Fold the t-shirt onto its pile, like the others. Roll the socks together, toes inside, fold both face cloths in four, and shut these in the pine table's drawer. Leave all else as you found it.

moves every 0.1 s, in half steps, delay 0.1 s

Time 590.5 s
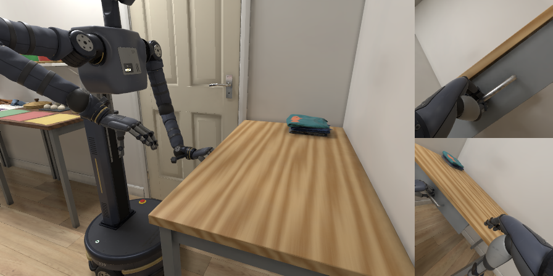C519 R439565420526597499597474496096t515488623i521606624m504606625r487607622l472604602e345476396 L506617492572558461450582529000t513453621i517447625m504451623r488455619l473448608e434567582

hold
hold
hold
hold
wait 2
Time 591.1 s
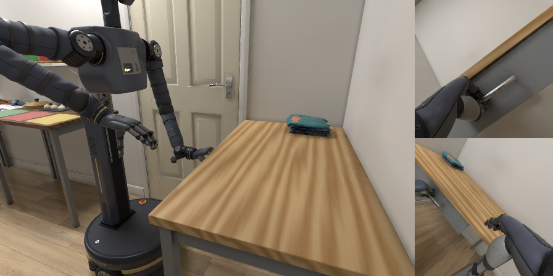C519 R439565420526597499597474496096t515488623i521606624m504606625r487607622l472604602e345476396 L506617492572558461450582529000t513453621i517447625m504451623r488455619l473448608e434567582

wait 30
L508496500
Lt505479489i502515493m500503498r500498501l500499500
L506494500t503492497i503508497m500498500r499493502l500496501
L505492503501500502500t502506502i503499500m500493502r500491501l499493501
L503492503t502512503i502495501m500491502r499489501l499493501
L501492502t501514503i501494500m500489502r500491501l500494500
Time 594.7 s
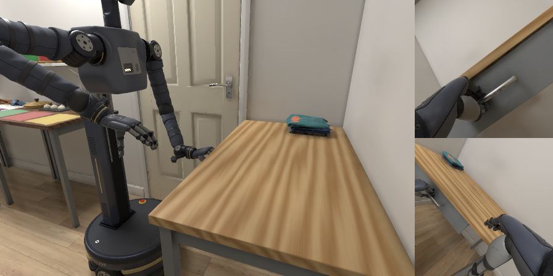C519 R439565420526597499597474496096t515488623i521606624m504606625r487607622l472604602e345476396 L506616493571558461449581529000t515456622i521446625m504451623r488448621l473443609e434567583

L501494502t500512502m499486503r500493501l500496500
L499496503i501493500m499484503r500494501l500496500
L499496503t500503500m499484504r500493501l500496500
L497496505501500502500t500502500i500495501m499483503r500494500l500495500
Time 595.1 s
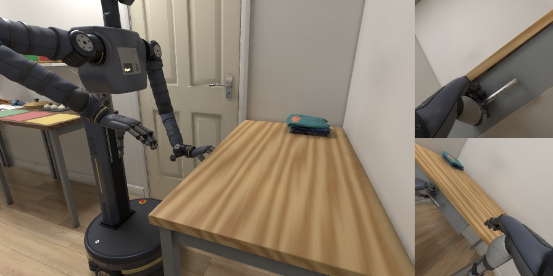C519 R439565420526597499597474496096t515488623i521606624m504606625r487607622l472604602e345476396 L505615493571558461449581529014t515469625i521439625m504442623r488439622l472437609e433567584

L497494505t500502500m500483503l500496500
L499496503t500503500i500497500m500484502r500497500l500496500
L498496501t500503500i500497500m500486502r500497500l500497500
L498496501t500504500i500496500m500488501r500497500l500497500
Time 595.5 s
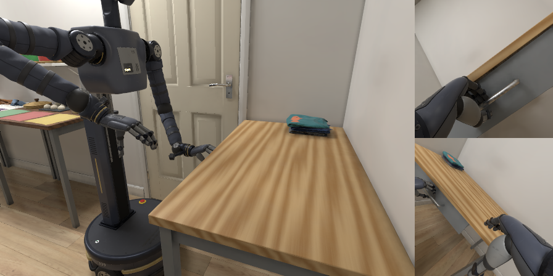C519 R439565420526597499597474496096t515488623i521606624m504606625r487607622l472604602e345476396 L503613494571559461449581529024t515472625i521435625m504431625r488434622l473432609e432567586

L499498503t500504500i500496500m500489501r500496500l500496500
L499498503t500504500i500497500
L497496503t500504500i500497500m500492501r500497500l500496500
L493494504r500498500
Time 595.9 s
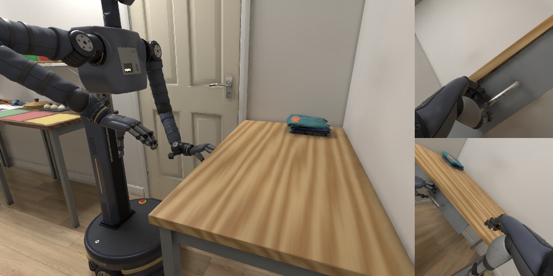C519 R439565420526597499597474496096t515488623i521606624m504606625r487607622l472604602e345476396 L503612494571559461449581529034t515476625i521431626m504424625r488430622l473428609e431567587

L488492508t500503500i500497500r500497500l500497500
L486490509m500501500
L484490509t500503500i500497500m500505499r500497500l500498500
L484490509m500507499
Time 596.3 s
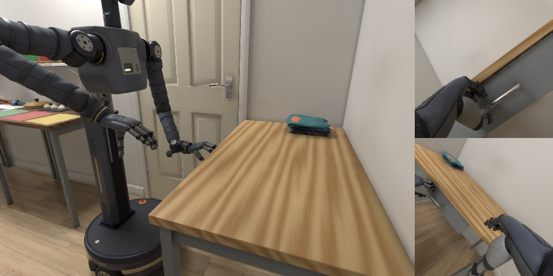C519 R439565420526597499597474496096t515488623i521606624m504606625r487607622l472604602e345476396 L500610496571559461449581529041t515479625i521427626m504419626r488427622l473425609e429567589

L486488509
hold
hold
hold
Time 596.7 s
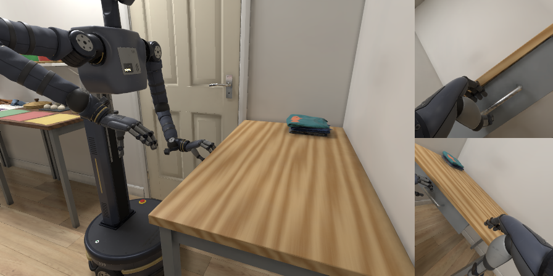C519 R439565420526597499597474496096t515488623i521606624m504606625r487607622l472604602e345476396 L498608497571559461449581529040t515481625i521426626m504425625r488425622l473424609e426567592

L500500500
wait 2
L486482515502498506500t500505500i500495500m500496500r500496500l500495500
L472464532505496511500t500504500i500496500l500496500
L466458538505494511500t500509500i500491500m500491500r500491500l500493500
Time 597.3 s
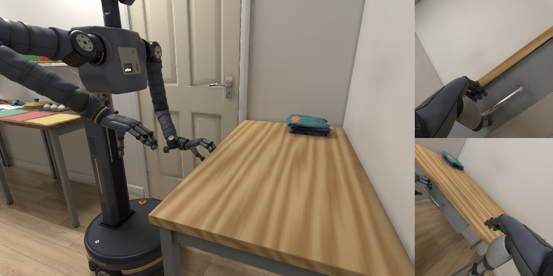C519 R439565420526597499597474496096t515488623i521606624m504606625r487607622l472604602e345476396 L496606499569562463446579529044t515483625i521424626m504424625r488423622l473421609e425567594

L465458536505494511500t500503500i500497500m500497500r500497500l500497500
L467460535506496513500t500510500i500491500m500491500r500491500l500490499
L469460537506496513500t500503500i500497500m500498500r500497500l500496500
L477458541505494511500t500510500i500490500m500490500r500490500l500493499
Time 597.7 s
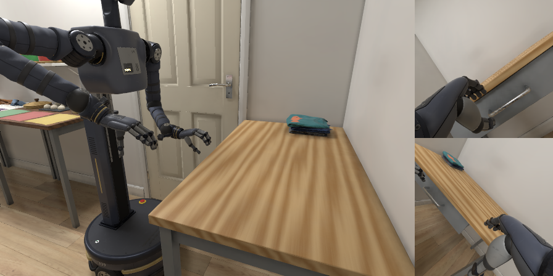C519 R439565420526597499597474496096t515488623i521606624m504606625r487607622l472604602e345476396 L488597508564570468438572531060t515491625i521416626m504416625r488415622l473413609e412564602

L484458545506492513500t500503500i500497500m500497500r500497500l500498500
L489458547506492513500t500510500i499490500m500490500r500490500l499492497
L491458547506492513500t500505500i499496500m500495500r500496500l500496498
L491458547507492515500t500509500i500491500m500491500r500491500l500492497
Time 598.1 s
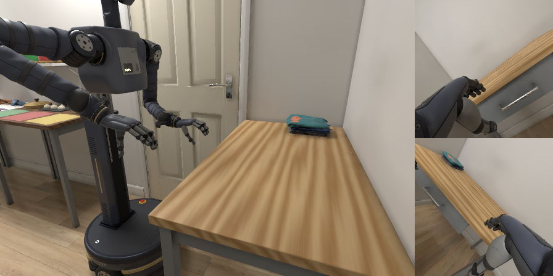C519 R439565420526597499597474496096t515488623i521606624m504606625r487607622l472604602e345476396 L484588518559577474429564530076t515499625i521407626m504408625r488407622l472407608e405560609

L489458547505492515500
L489458547504492513500t500508499i500494500m500492500r500492500l500495498
L489458547506492513500i500496499l499496498
L489460547507494515500t501506499i500494499m500493500r500493499l499495497
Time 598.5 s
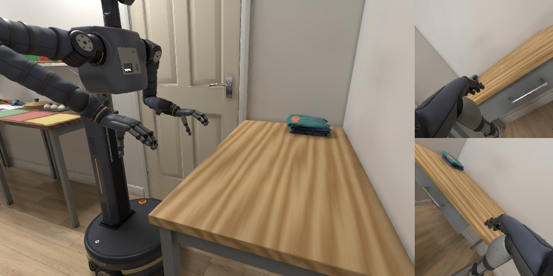C519 R439565420526597499597474496096t515488623i521606624m504606625r487607622l472604602e345476396 L482579528551584481421555528093t514507624i521399626m504399626r487399622l472400605e403556617

L491462545506494513500
L494476527504496507500
Lr500499500
hold
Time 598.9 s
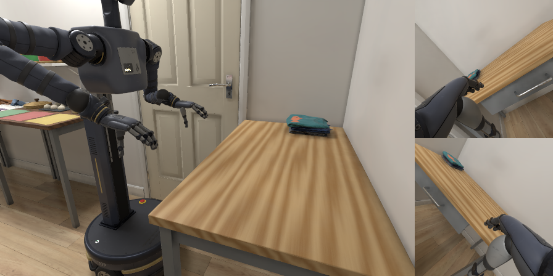C519 R439565420526597499597474496096t515488623i521606624m504606625r487607622l472604602e345476396 L480573536545588485416547527096t515512623i521396625m504394626r487393621l472399604e403552623

hold
hold
hold
hold
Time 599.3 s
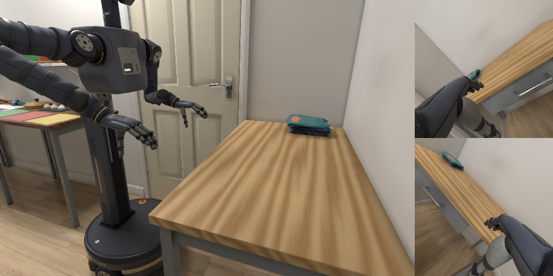C519 R439565420526597499597474496096t515488623i521606624m504606625r487607622l472604602e345476396 L480573536545588486416547527096t516512623i521396625m504394626r487393621l472399604e403552623

hold
hold
hold
hold
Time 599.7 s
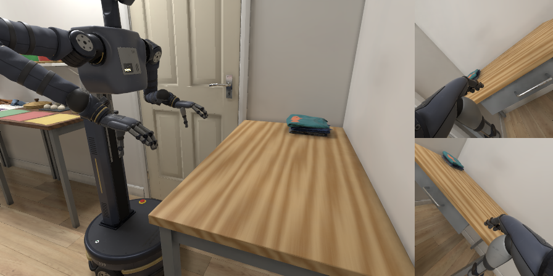C519 R439565420526597499597474496096t515488623i521606624m504606625r487607622l472604602e345476396 L480573536545588486416547527096t516512623i521396625m504394626r487393621l472399604e403552623

hold
hold
hold
hold
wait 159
done
